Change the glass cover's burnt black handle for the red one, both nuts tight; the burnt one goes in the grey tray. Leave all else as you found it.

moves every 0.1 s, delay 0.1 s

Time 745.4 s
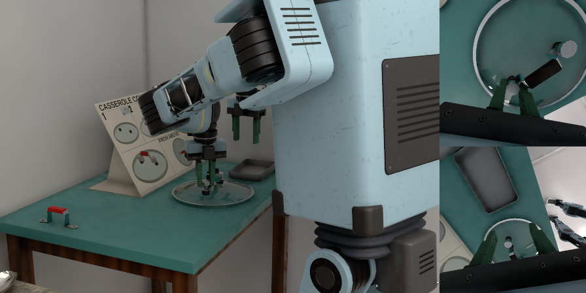C514 R520598657500600500581500441060e594552641 L489622621500600500596500527023e468553548

L500497500
L500498500
L500499500
hold
hold
hold
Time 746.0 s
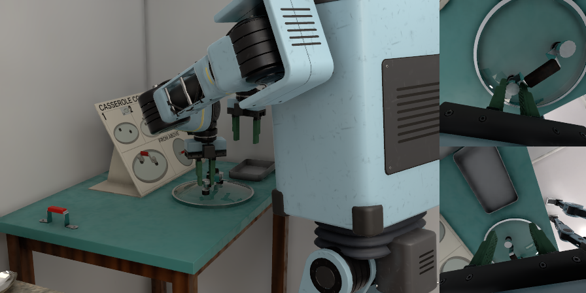C514 R520598657500600500581500441060e594552641 L489621621500600500596500528023e469552548

hold
L500495500
L500491499500501500500
L496490495500503500500
L492493490500505500500
L486498482500508500500
L483504476500511500500
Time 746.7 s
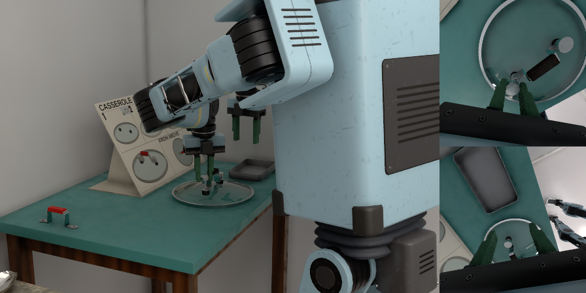C514 R520598657500600500581500441060e594552641 L487617618500600500597500523023e465551546

L480508473500512500500e478500474
L480510472500513500500e479499474
L481512474500512500500
L484515477500511500500
L489517485500507500500
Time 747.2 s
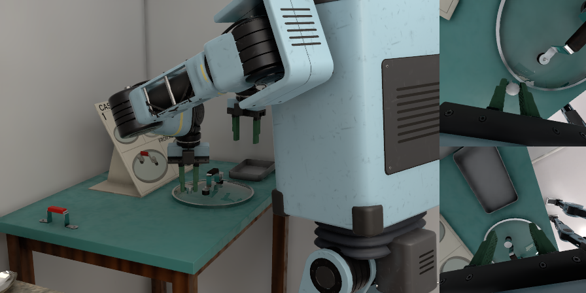C514 R519598657500600500581500441060e595552641 L477621605500600500600500501023e454552533

L494518493500503500500
L499516498
L500512500
L500506501500500500500
L500503500500500500515
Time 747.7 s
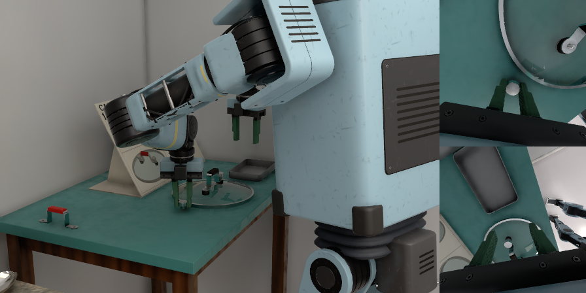C514 R520598657500600500581500441060e595552641 L474630600500600500600500495023e454555529

hold
hold
hold
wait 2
R489500492 L500487500500497500500
R478500483 L500474500500494500500
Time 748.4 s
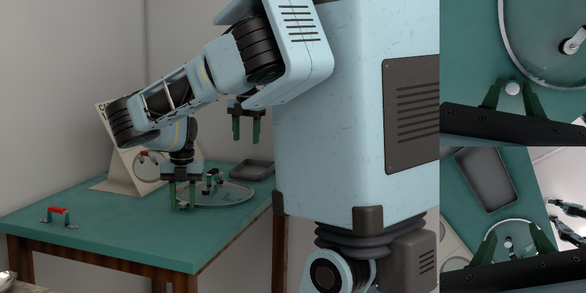C514 R520598657500600500581500441060e594552641 L474631600500600500600500494038e454555529

R469499477 L498462500500491500500
R466500475500499500500 L495458498500488499500e488481497
R468500475 L483464495500486499500
R473500479 L469476491499484500503
R479500485 L459488487499483500500
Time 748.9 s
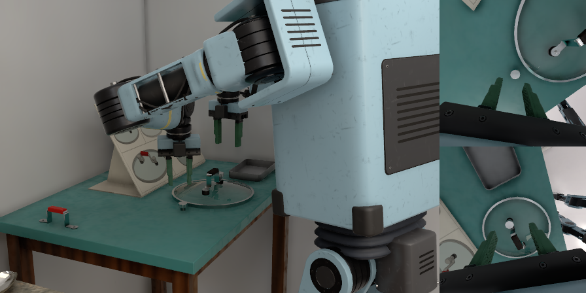C514 R504598645500600500581500442060e580552635 L470612600500600501599500513038e448547526

R485500489 L454495486500483500500
R492500494 L451499485500483500500
L452500486500483500500
L452500486500483500500
L452499486500483500500e494493488
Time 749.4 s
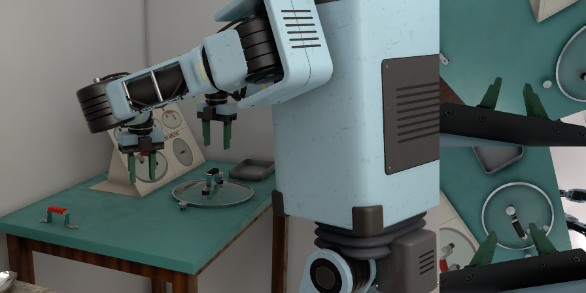C514 R497598640500600500581500442060e573551631 L446609592500600500590500544041e443545516

L451499486500483500500e495492491
L451499486500483500500e496494494
L452499486500484500500e498496497
L452499486500484500500e499496501
L453499486500484501500e500495505
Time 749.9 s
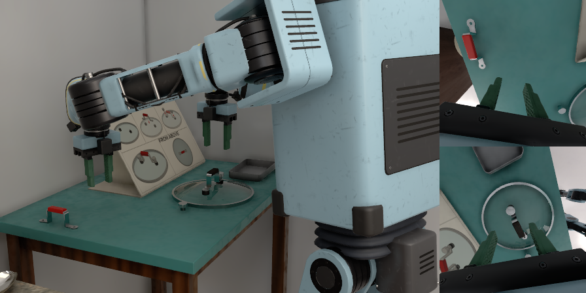C514 R497598640500600500581500442060e574551632 L419609585501600500571500570041e441542512

L457500487500485501500
L463499489500487500500
L469500491500489500500
L476500493500492501500
L483500495500494501500
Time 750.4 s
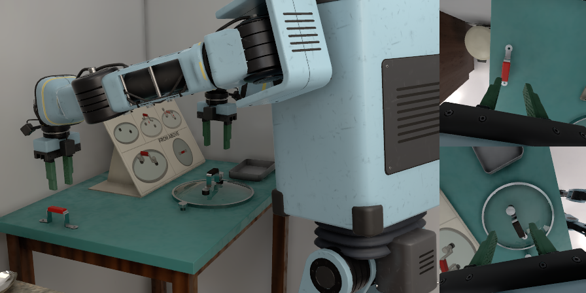C514 R497598640500600500581500442060e574551631 L397608578501600500550499587041e442539517

L491500497
hold
hold
R501505502500507500474
R502509504500514500500 L500500500
